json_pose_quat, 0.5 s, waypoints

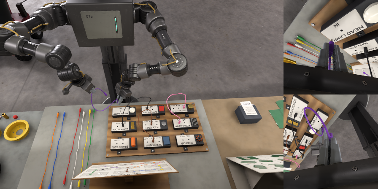R 453 -61 307, -26 26 -93, -67 -74 -1, 2. L 402 58 119, 28 -40 -87, 81 58 0, 10. Base. Camera 1060 174 1032, -61 3 -79, 5 100 0
{"right": {"position": [0.453, -0.061, 0.307], "rotation": [0.074, -0.917, 0.354, 0.171], "gripper": 0.002}, "left": {"position": [0.402, 0.058, 0.119], "rotation": [0.222, 0.443, 0.861, -0.116], "gripper": 0.010}, "base": [0.000, 0.000, 0.000]}

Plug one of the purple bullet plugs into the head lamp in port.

{"right": {"position": [0.451, -0.058, 0.305], "rotation": [0.072, -0.909, 0.371, 0.175], "gripper": 0.000}, "left": {"position": [0.425, 0.065, 0.091], "rotation": [0.226, 0.442, 0.860, -0.117], "gripper": 0.000}}
